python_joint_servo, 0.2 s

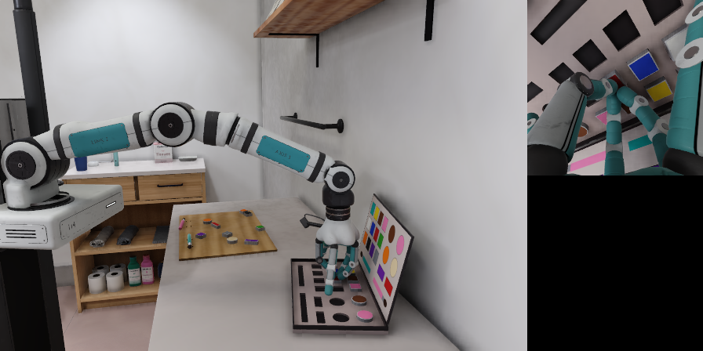R joints -6 70 44 0 65 2, 788 73 31, 2 0 -100, 100 6 2, 3, tips 0 -9 144, 105 -34 136, 7 7 145, -7 7 145, -106 -34 135. Torso joints 663. Base. Camera 717 -851 474, -12 97 -20, 99 12 -2
arm.servo_j([-0.099, 1.224, 0.776, 0.001, 1.127, 0.035])
arm.gripper.move(0.003)
arm.move_thumb(0.000, -0.009, 0.144)
arm.move_index(0.105, -0.034, 0.136)
arm.move_middle(0.007, 0.007, 0.145)
arm.move_ring(-0.007, 0.007, 0.145)
arm.move_little(-0.106, -0.034, 0.135)
torso.move(0.663)
base.move(0.000, 0.000, 0.000)

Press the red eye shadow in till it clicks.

arm.servo_j([-0.100, 1.199, 0.808, 0.001, 1.131, 0.035])
arm.gripper.move(0.002)
arm.move_thumb(0.000, -0.010, 0.146)
arm.move_index(0.108, -0.035, 0.133)
arm.move_middle(0.005, 0.008, 0.145)
arm.move_ring(-0.005, 0.008, 0.145)
arm.move_little(-0.107, -0.035, 0.134)
torso.move(0.662)
